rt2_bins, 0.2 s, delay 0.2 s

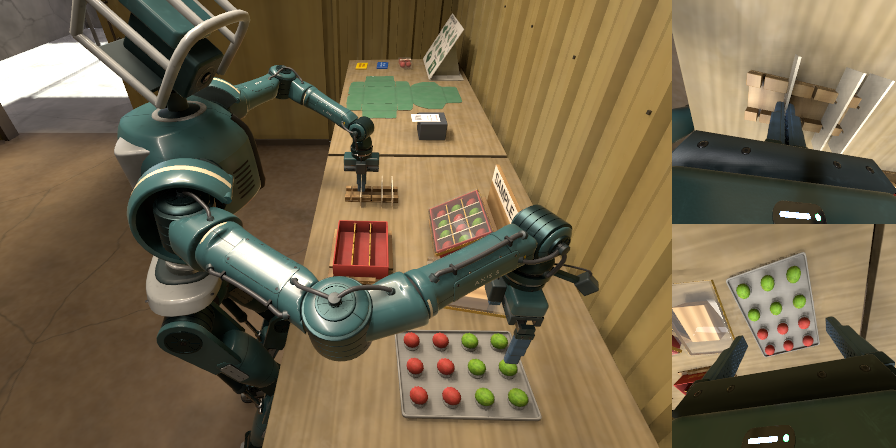R 551 -398 187, -1 0 -100, -26 -97 0, 110. L 455 304 37, 0 0 -100, 97 -26 0, 2. Base. Camera 224 -758 746, 10 78 -62, 99 -16 -4

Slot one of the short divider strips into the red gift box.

0 128 128 128 128 128 128 0 127 124 149 126 128 107 255 128 128 128
